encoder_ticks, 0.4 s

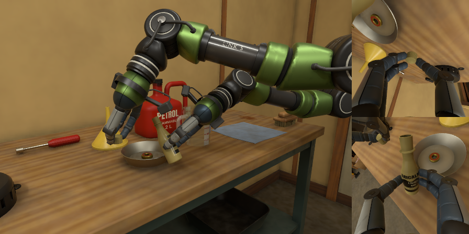R joints -22 20 85 43 -46 88, 717 76 70, 73 18 -66, -1 -96 -28, 28, tips 0 -22 144, 12 23 146, -12 23 146. L joints -9 48 58 -31 -81 -81, 829 133 110, 44 -24 -87, 18 97 -17, 15, tips 0 19 146, 12 -15 146, -12 -12 145. Torso joints 580. Camera 643 608 266, 11 -97 -23, -99 -11 -1
1800,2278,3018,2538,1528,3052,28,0,-22,144,12,23,146,-12,23,146,1942,2593,2711,1696,1121,1131,15,0,19,146,12,-15,146,-12,-12,145,580

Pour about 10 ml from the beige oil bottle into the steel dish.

1847,2319,3011,2560,1412,3230,14,0,-1,136,12,5,140,-12,5,140,1942,2594,2713,1694,1117,1132,1,0,16,144,12,-12,145,-12,-13,145,580
